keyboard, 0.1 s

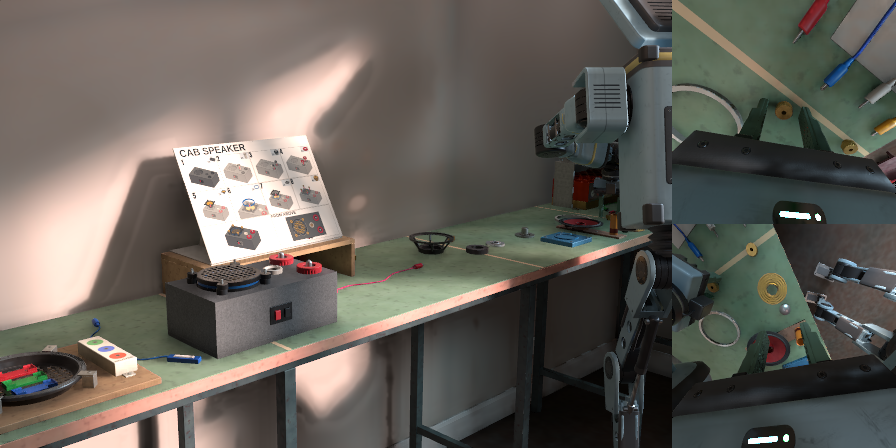R 935 387 2471, -1 100 0, 45 0 -89, 44. L 929 556 2650, 0 100 1, 93 0 -37, 44. Base. Camera 576, 0 22 98, 100 0 0

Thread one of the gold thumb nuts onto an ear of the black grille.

L> x40
